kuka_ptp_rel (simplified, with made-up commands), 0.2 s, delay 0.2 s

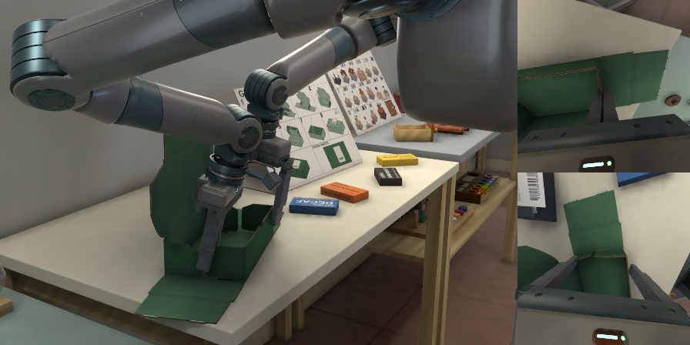R joints 79 20 -109 102 63 -67 -13, 577 -35 848, 18 4 -98, -96 -23 -19, 126. L joints 74 32 -115 120 48 -80 132, 483 163 815, 22 14 -97, -53 85 0, 2. Torso joints 802. Base. Camera -336 817 1278, 69 -67 -27, -70 -72 -2

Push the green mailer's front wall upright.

R: PTP_REL {A1 1.01, A2 0.20, A3 -0.11, A4 0.65, A5 0.83, A6 -0.09, A7 0.14}
L: PTP_REL {A1 0.08, A2 0.00, A3 0.04, A4 0.04, A5 0.11, A6 -0.05, A7 -0.02}
L: GRIP(0.2)
SET_torso({t1 -0.8})
